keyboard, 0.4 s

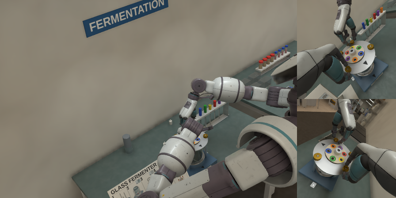R 94 1167 1419, -2 100 0, -75 -2 -66, 14, tips 21 34 152, 23 82 154, 9 55 83. L 70 1164 1251, -1 100 1, 36 1 -93, 14, tips 21 -34 153, 23 -83 155, 9 -54 85. Base. Camera 1378, -7 55 83, 99 12 0

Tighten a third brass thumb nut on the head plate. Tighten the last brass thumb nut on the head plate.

R> f1 e3 x10 thumb 1 12 -1 index 1 -10 -2 middle 0 -1 7 L> f2 e3 x14 thumb 1 -8 -2 index 2 10 -2 middle -1 0 6
